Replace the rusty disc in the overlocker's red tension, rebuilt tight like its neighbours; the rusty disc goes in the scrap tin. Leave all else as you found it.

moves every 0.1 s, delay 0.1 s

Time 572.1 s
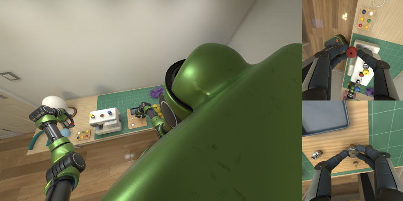C558 R471755356503600500599497512020t500481645i512517646m488518645e519655291 L347684313506598481470520593018t500518645i512482646m488483646e409629244

Rm500483494
hold
hold
R501500499
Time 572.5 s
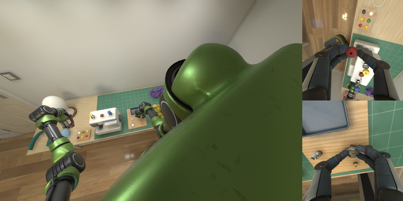C558 R471755356503600500599497512020t500481645i512517646m488518646e519655291 L347684313506598481470520593018t500518645i512482646m488483646e409629244

R501501499
R501503500
R500504500
R500505499
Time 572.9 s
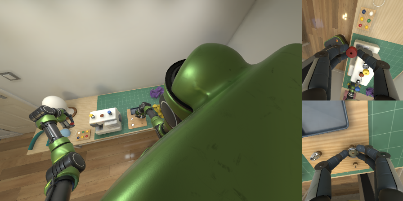C558 R471756356503600500599497512020t500481645i512517646m488518646e519655291 L347684313506598481470520593018t500518645i512482646m488483646e409629244

R500504499
R500503499
R500502499
hold
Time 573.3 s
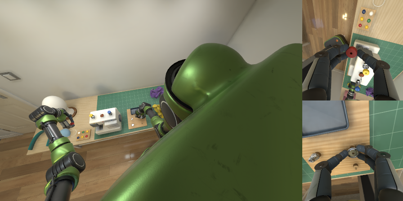C558 R471757356503600500599497512020t500481645i512517646m488518646e518654292 L347684313506598481470520593018t500518645i512482646m488483646e409629244

hold
hold
R501498499
R501494499
R501492499
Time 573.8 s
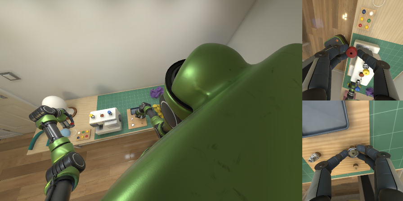C558 R471757356503600500599497512020t500481645i512517646m488518646e518655292 L347685313506598481470520593018t500518645i512482646m488483646e409629244

R500491499
hold
hold
hold
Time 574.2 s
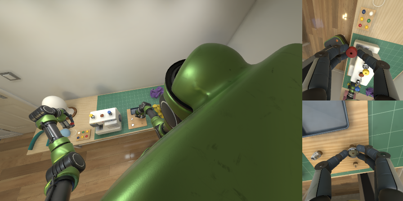C558 R471755356503600500599497512020t500481645i512517646m488518646e519655290 L347684313506598481470520593018t500518645i512482646m488483646e409629244

hold
R501500500
hold
hold
R500499499
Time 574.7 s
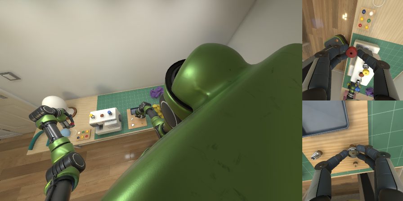C558 R471755356503600500599497512020t500481645i512517646m488518646e519655291 L347684313506598481470520593018t500518645i512482646m488483646e409629244

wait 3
R499501499
R498502499
R498504499
R499504499
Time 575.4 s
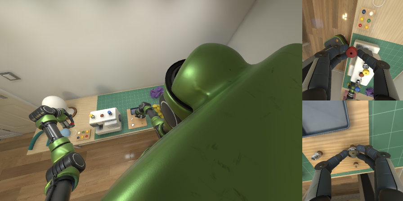C558 R470756356503600500599496512020t500481645i512517646m488518646e519655291 L347684313506598481470520593018t500518645i512482646m488483646e409629244

R500504499
R500504499
R501503499
R500502499
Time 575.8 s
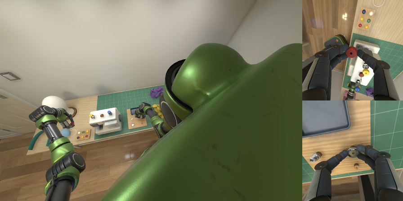C558 R470757356503600500599497512020t500481645i512517646m488518646e518654292 L347684313506598481470520593018t500518645i512482646m488483646e409629244

hold
hold
hold
R501498499
R501494499
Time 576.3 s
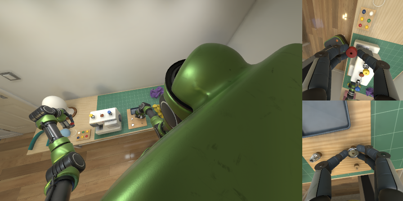C558 R470757356503600500599497512020t500481645i512517646m488518646e518654292 L347684313506598481470520593018t500518645i512482646m488483646e409629244

R501492499
R500491500
R501494499
hold
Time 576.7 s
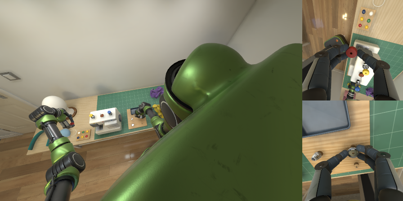C558 R470755356503600500599497512020t500481645i512517646m488518646e519655291 L347684313506598481470520593018t500518645i512482646m488483646e409629244

hold
R500500499
hold
hold
hold
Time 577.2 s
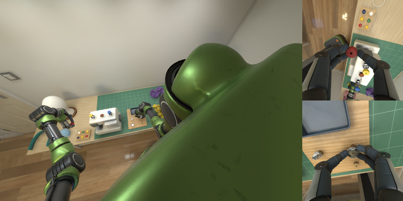C558 R470755356503600500599497512020t500481645i512517646m488518646e519655291 L347684313506598481470520593018t500518645i512482646m488483646e409629244

R501500500
R502502501
R502504501
R501505500
R500504500
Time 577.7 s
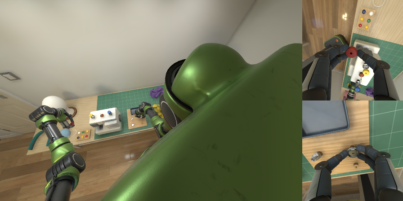C558 R470757356503600500599497512020t500481645i512517646m488518646e518654292 L347684313506598481470520593018t500518645i512482646m488483646e409629244

R500504499
R500503499
hold
hold
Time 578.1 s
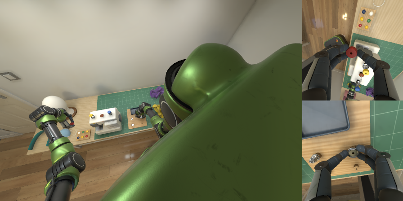C558 R470758356503600500599497512020t500481645i512517646m488518646e518654293 L347684313506598481470520593018t500518645i512482646m488483646e409629244

R501500499
hold
hold
R500500499
hold
R500500499
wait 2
R501501499t500511496i500491497m500491497
R501503499500499500500t500499500i500499500m500499500
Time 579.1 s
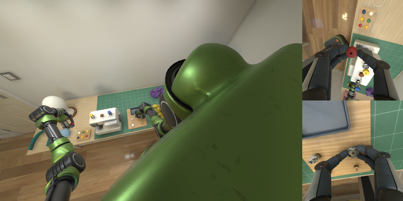C558 R470758356503600500599497512020t500481645i512517646m488518646e518654293 L347684313506598481470520593018t500518645i512482646m488483646e409629244

Rt500498500i500501500m500501500
R501499499500499500500t500498500i500503500m500503500
R501489499t500497500i500504500m500504500
R500476499t500497500i500504500m500504500
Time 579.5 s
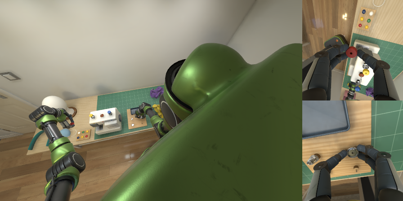C558 R470758356503600500599497513026t500477645i512520646m488521646e518654293 L347684313506598481470520593018t500518645i512482646m488483646e409629244

R498457499i500503500
R493441498t500498500i500503500m500503500
R485432495
R475428493t500499500i500502500 Lt500486495i500512496m500509497
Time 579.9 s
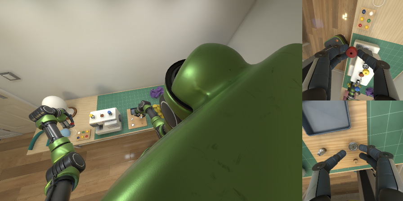C558 R469744356503600500599497513032t500475645i512523646m488524646e521655286 L347684313506598481470520593018t500518645i512482646m488483646e409629244

R467429492t500499500
R462430492
R460431491
R459431491499501501500
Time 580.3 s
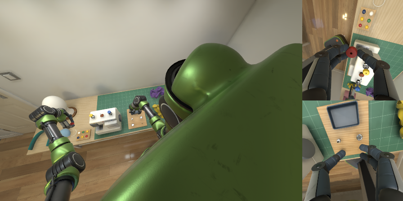C558 R456717354504600501599496513034t500474645i512525646m488525646e521655285 L347684313506598481470520593018t500518645i512482646m488483646e409629244

R457433490
R455436489
R448442487
R442450486
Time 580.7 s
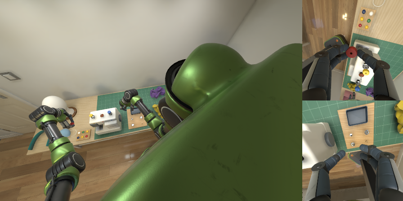C558 R440695351503600500599497512034t500474645i512525646m488525646e515654291 L347684313506598481470520593018t500518645i512482646m488483646e409629244

R434462485500501501500
R429472484
R426483483
R424491482
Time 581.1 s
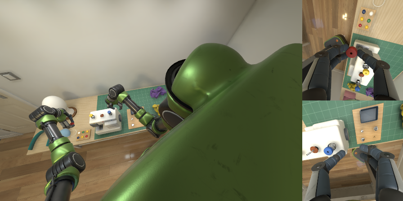C558 R420685346503600500599497511034t500474645i512525646m488525646e501651299 L347684313506598481470520593018t500518645i512482646m488483646e409629244

R425499482
R429504484
R448514488
R470521492
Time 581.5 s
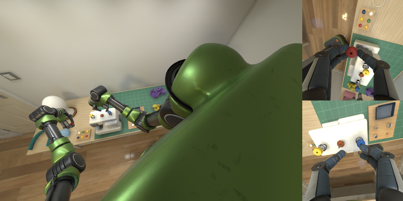C558 R392685341503600500599497511034t500474645i512525646m488525646e484644303 L348685313506598481470520593018t500518645i512482646m488483646e410629244

R489519496
R498511499
hold
hold
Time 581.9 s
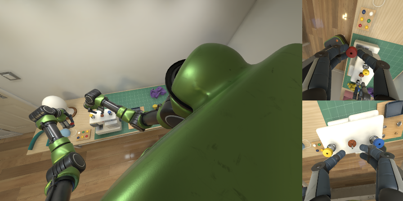C558 R389690340502600500599498511034t500474645i512525646m488525646e483643303 L348684313506598481470520593018t500518645i512482646m488483646e409629244

hold
hold
R500508499
R501516499500500501500
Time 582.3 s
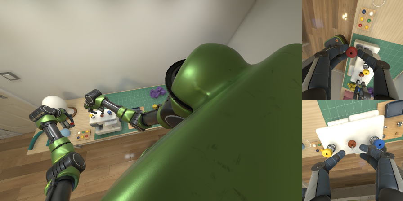C558 R389691340502600500599498511034t500474645i512525646m488525646e483644303 L348685313506598481470520593018t500518645i512482646m488483646e409629244

R501525499
R501529499
R501529500
R501525500
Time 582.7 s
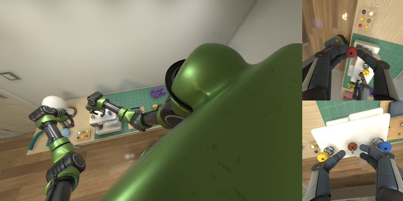C558 R389699340502600500599498511034t500474645i512525646m488525646e483644302 L348684313506598481470520593018t500518645i512482646m488483646e409629244

R501516500
R501507499
hold
hold
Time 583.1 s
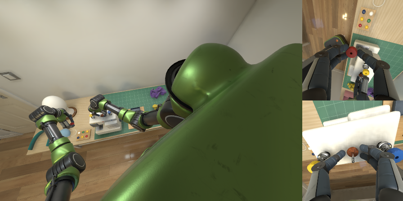C558 R389705340501600500599499511034t500474645i512525646m488525646e483644302 L348684313506598481470520593018t500518645i512482646m488483646e409629244

hold
Rt500504500i500497500m500497500
Ri500496500m500496500
R501499499500499500500t500504500
Rt500504500i500496500m500496500
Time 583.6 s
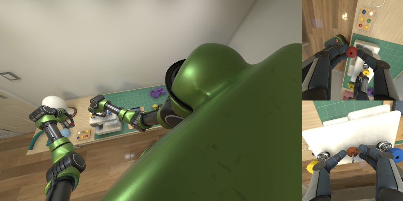C558 R389705340501600500599499512027t500477645i512522646m488521646e483644302 L348684313506598481470520593018t500518645i512482646m488483646e409629244

Rt500504500i500496500m500496500
R501498500500499500500t500499500i500496500m500496500
R501490500t500499500i500496500m500496500
R501480500t500509497i500495498m500495498
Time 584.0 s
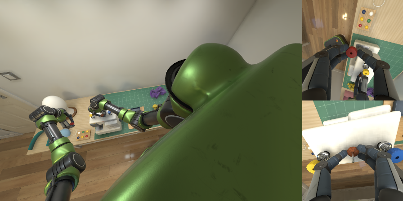C558 R389703340501600500599499513024t500477646i512518646m488518646e483644303 L348684313506598481470520593018t500518645i512482646m488483646e409629244

R501471499t500519493i500490496m500490496
R502465500t500525489i500485494m500485494
R507457502t500522490m500484494
R515453508i500484494
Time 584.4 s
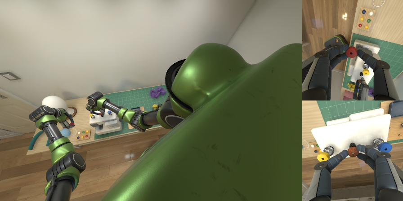C558 R390693340501600500599499513020t500482644i512518646m488518646e484644303 L348685313506598481470520593018t500518645i512482646m488483646e410629244

R534463518500499500500t500520492m500483494
R552479528
R565493534
R568500537499498500500
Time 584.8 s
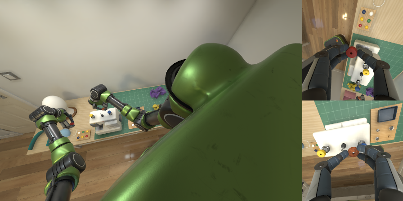C558 R404684348501600500599499514020t500482644i512518646m488519646e492647304 L348684313506598481470520593018t500518645i512482646m488483646e410629244

R568507537
R566516536500498500500
R562528533
R557540529500498500500
